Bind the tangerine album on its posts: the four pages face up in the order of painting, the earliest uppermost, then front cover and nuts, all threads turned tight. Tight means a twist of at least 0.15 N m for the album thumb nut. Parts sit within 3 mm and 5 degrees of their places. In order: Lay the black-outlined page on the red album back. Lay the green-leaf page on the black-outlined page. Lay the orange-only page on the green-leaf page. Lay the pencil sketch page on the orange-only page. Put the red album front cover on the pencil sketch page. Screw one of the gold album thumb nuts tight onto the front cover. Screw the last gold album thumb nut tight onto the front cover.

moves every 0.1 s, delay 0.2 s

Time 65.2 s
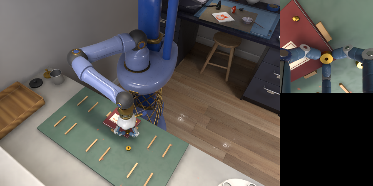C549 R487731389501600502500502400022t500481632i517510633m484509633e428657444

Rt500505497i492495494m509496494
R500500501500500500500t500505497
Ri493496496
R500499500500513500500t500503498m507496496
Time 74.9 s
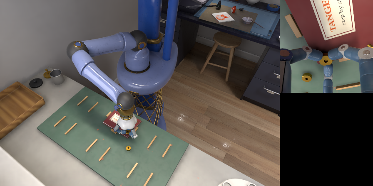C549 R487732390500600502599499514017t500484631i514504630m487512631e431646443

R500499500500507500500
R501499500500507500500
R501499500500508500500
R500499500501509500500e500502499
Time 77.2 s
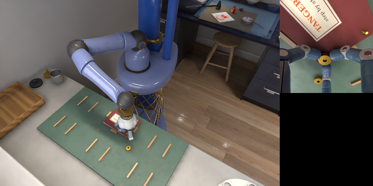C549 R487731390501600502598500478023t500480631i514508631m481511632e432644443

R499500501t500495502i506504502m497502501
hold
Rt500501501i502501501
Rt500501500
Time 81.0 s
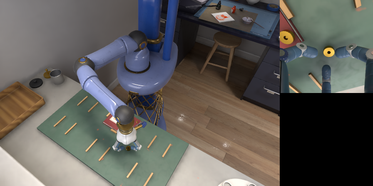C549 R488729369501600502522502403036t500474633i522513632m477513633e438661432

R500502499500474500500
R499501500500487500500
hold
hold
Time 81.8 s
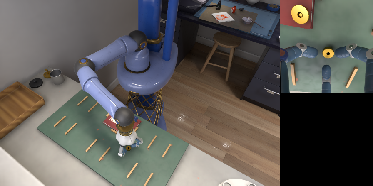C549 R488730369501600503559502419036t500474633i522513632m477513633e438661432

R501511500
R500507500
R500502500
Rt500503500i498499500m502499500
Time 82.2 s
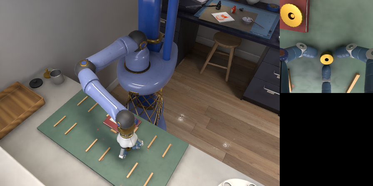C549 R488735368501600502559501420036t500474632i522513632m477513632e438663431

Rt500508500i493496500m507496500
Rt500512500i490494500m510494500
Rt500502499i497498498m503498498
Rt500503497i493496495m507496495
Rt500505496i491495493m509495493
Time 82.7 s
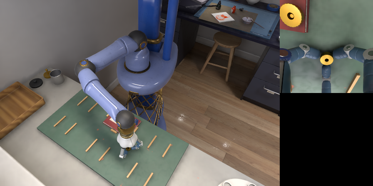C549 R488735368501600502559501420021t500482633i516510633m484509633e438663431

Ri492495495m508496496
Rt500506497
hold
Rm507496496
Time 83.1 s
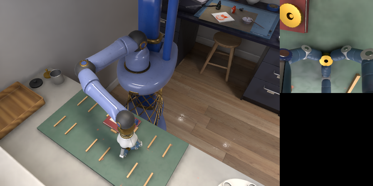C549 R488735368501600502559501420018t500482631i515509630m485508630e438663431

hold
R500498500
R500489501
R501479504
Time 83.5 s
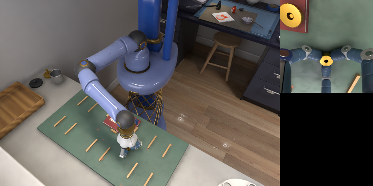C549 R488735368501600502559501420018t500483631i515509630m485508631e438663431

R505477518500498501500
R510481533500495501500
R513489544500493500500
R514497550501491499500e485495518
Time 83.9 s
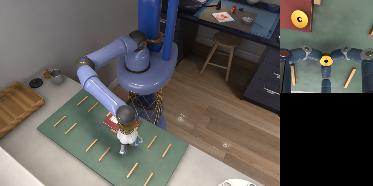C549 R490727373500600502561501421018t500483631i515509630m485508631e436657434

R514501550501491500500e485501517
R513503546501491500500e490501513
R511508536502492500500e494504508
R507510523502494499500
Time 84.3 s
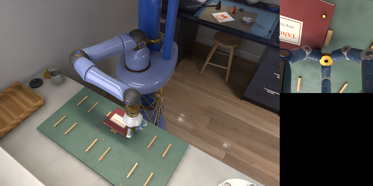C549 R495725391500600501569501428018t500483631i515509630m485508631e431656440

R504506511501496499500
R501502504i494495497
hold
hold
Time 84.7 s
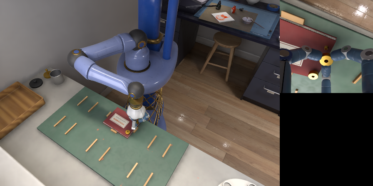C549 R498728402500600502575501434018t500483631i515509630m485508631e429657443

R500500503501500500500
R501501506
R501501507
R500501506
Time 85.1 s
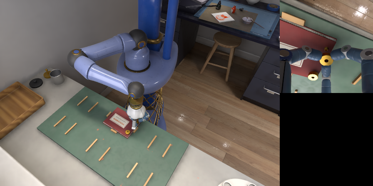C549 R498728403500600502576501435018t500483631i515508631m485508631e429657443

R500502504
R500503502
R500503500
R500503500
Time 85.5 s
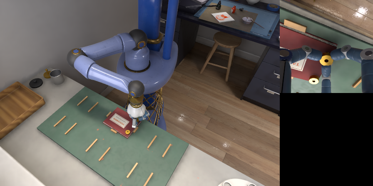C549 R498729405500600503576502435018t500483631i515508631m485508631e428658444

R501504500
R500504500i492495495
R500502500
hold
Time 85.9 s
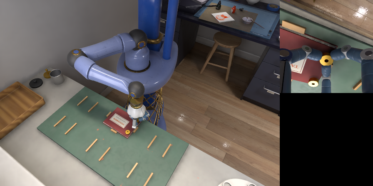C549 R498731405500600503576502435018t500483631i515508631m485508631e428658444

hold
R500500500500524500500e500503500
R500499500500549500500
R500499500500559500500e499501501
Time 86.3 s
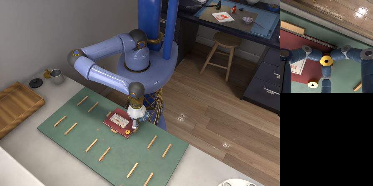C549 R498731405500600503573502432018t500483631i515508631m485508631e428658444

R500499500501559500500
R499499499501559500500e500502500
R499499500500559500500
R500500500500559500500e498501502
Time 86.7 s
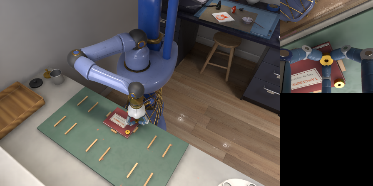C549 R498731405500600503497503400018t500483631i515508631m485509631e428658444

R500500500500559500500e499502501
R500499500500559500500m506495496
R500499501501559500500e501499500
R500499501501559500500e499502501
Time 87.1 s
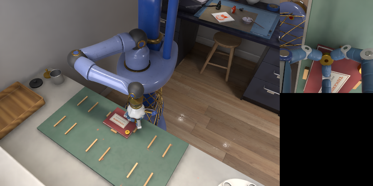C549 R498731405501600503422502438018t500483631i515508631m485509631e428659444

R500499500501559500500
R500500500500559501500e499500500
R500500500500559501500
R500499500500560500500e501500500
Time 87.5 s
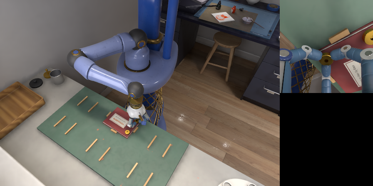C549 R498731405501600503402500520018t500483631i515508631m485508631e428658444

R500499501501559500500e499501501
R500499501501559500500e500502500
R500500500501560500500
R500500500501559501500e499500500
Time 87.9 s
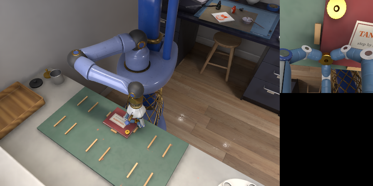C549 R498731405501600503453498588018t500483631i515508631m485508631e428659444

R500499500501560501500
R500499500500559500500e499501501
R500499500500559500500
R500500501501560500500e499502501
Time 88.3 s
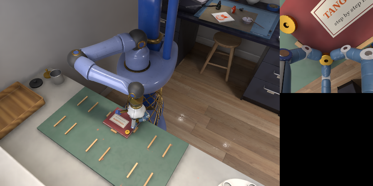C549 R498731405500600503537497593018t500483631i515508631m485508631e428659444

R500500500501560500500
R500499500501559500500e500501500
R500499500501556500500t500504498i495497497m505496497e501502499
R500500500501540500500t500502499i498499499m502499499
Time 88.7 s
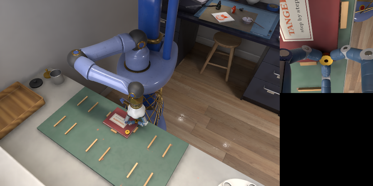C549 R498731405501600503598499521018t500483631i515508631m485508631e428659444

R500499500500516500500t500499500i501500500m499500500
R500498500500482500500t500499500i501500500m499501500e500499500
R500497500499454500500t500498500i501501500m498501500e499500501
R500498500499442500500t500498499i501501499e500500500
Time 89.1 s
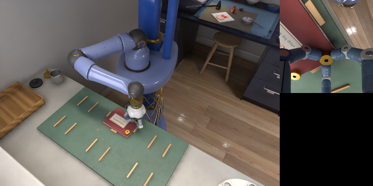C549 R498731405501600503599499489021t500481631i516509632m484509632e428659444

R500499500499439500500e500500500
R500500500500440500500i501500499e501500499
R500500500500440500500t500499501i501500500m499501500e501500499
R500499500499440500500e500500500
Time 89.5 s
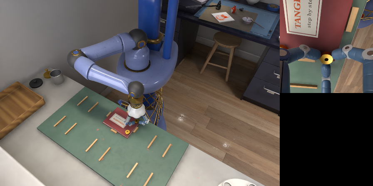C549 R498730405501600503574498567024t500479631i517510631m482510632e428659444

R500499500499440500500i501501501e500500500
R500500501499439500500t500499501m499501501
R500500500500439499500e499501501
R500500500500440499500i501501501e499502501
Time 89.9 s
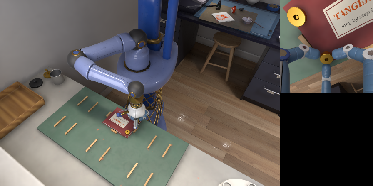C549 R498730405500600503495497600026t500479632i518510631m482510632e428659444

R500500500499440500500e500501500
R500500500499440500500e500501500
R500499500499440500500e500501500
R500500500500440500500
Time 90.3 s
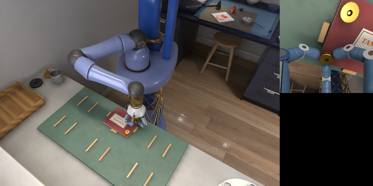C549 R498730405500600503419499559028t500478632i519511632m481511632e428659444

R500500500500440499500e499500501
R500500500499440499500e500503501
R499500500499440499500e500501501
R500500500499440500500e500500500
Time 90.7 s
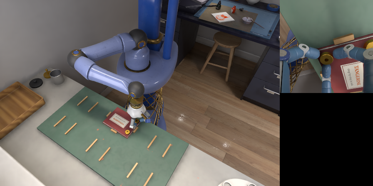C549 R498730405501600503403502475028t500478632i519511632m481511632e428659444

R500500500500439500500e499501500
R500499500500439500500e499501500
R500500500499440500500t500503500i498499500m502499500e499500501
R500500500499440500500t500505500i496498500m504498500e500501500
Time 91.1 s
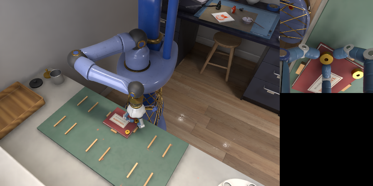C549 R498730405501600503469503405028t500478632i519511632m481511632e428659444

R500499500500443500500
R500499500500465500500t500504500i496498500m504497500
R500500500500487500500t500499500i499499500m501499500
Rt500502498i496497497m504498497
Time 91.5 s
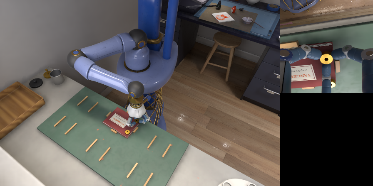C549 R498730405501600503539502408021t500482633i516510633m484509633e428659444

Rt500505496i492495494m509496494
R500500500500504500500t500508495i490493492m511495492
R500500500500524500500t500507496i491494494m510495494e500503500
R499500501500547500500m509495494e500502501
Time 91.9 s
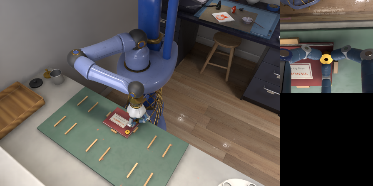C549 R498730405501600503543502410019t500482632i515509632m485508632e428658444

R499499501500558500500e500502501
R499499501501559500500
R500500501501560500500e500501500
R500500501500560500500
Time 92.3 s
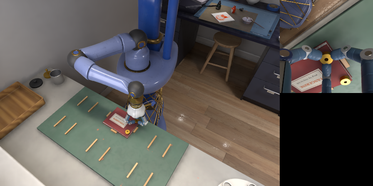C549 R498730405501600503478503403018t500483632i515508632m486509631e428659444

R500499500500560500500e501501500
R500499500501560500500
R500499500501560500500e500502500
R500500501500560501500
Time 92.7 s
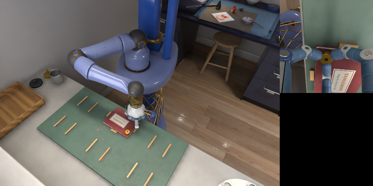C549 R498731406501600503411502455018t500483632i515508632m486509631e427659445

R500500501500560501500e501500499
R500500500501559500500
R500499500501560500500e501502499
R500499500501560500500
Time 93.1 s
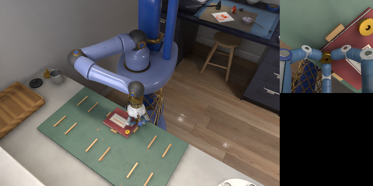C549 R498731406501600503413499550018t500483632i515508632m486509632e428659445

R500500500500559500500e499501501
R500500500500560501500e499502500
R500500500501560500500
R500500500501560500500e501500499
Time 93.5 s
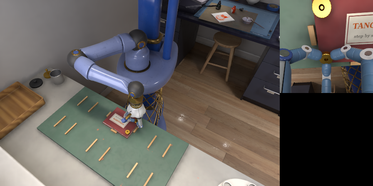C549 R498731406501600502483498599018t500483632i515508632m486508632e428659444

R500499500501559500500m508494494
R500499499501559500500e500500500
R500499499501560500500e500501500
R500500500501560501500e499502500
